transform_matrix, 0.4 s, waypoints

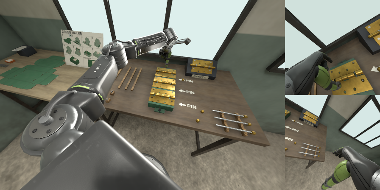R 396 -314 1118, 0 0 -100, 100 0 0, 96, tips 15 -12 123, 21 106 124, 4 106 125, -13 107 122, -28 104 102. L 690 291 941, 1 -6 -100, -86 -52 3, 49, tips 15 -3 124, 15 -90 126, 6 -43 74, -10 -40 66, -21 -39 59. Base. Head 37 50. Camera 82 48 1319, 51 39 -77, 60 -80 0
right matrix: 0.001 1.000 -0.002 0.396 1.000 -0.001 0.001 -0.314 0.001 -0.002 -1.000 1.118; gripper: 0.096; thumb: 0.015 -0.012 0.123; index: 0.021 0.106 0.124; middle: 0.004 0.106 0.125; ring: -0.013 0.107 0.122; little: -0.028 0.104 0.102
left matrix: 0.517 -0.856 0.007 0.690 -0.854 -0.516 -0.063 0.291 0.058 0.026 -0.998 0.941; gripper: 0.049; thumb: 0.015 -0.003 0.124; index: 0.015 -0.090 0.126; middle: 0.006 -0.043 0.074; ring: -0.010 -0.040 0.066; little: -0.021 -0.039 0.059
base: 0.000 0.000 0.000
head: 0.648 0.871

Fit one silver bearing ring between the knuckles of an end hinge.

right matrix: 0.000 1.000 -0.003 0.396 1.000 0.000 0.001 -0.314 0.001 -0.003 -1.000 1.117
left matrix: 0.517 -0.856 0.007 0.690 -0.854 -0.517 -0.063 0.291 0.057 0.027 -0.998 0.940; little: -0.022 -0.040 0.059
base: 0.046 -0.098 0.170
head: 0.647 0.871
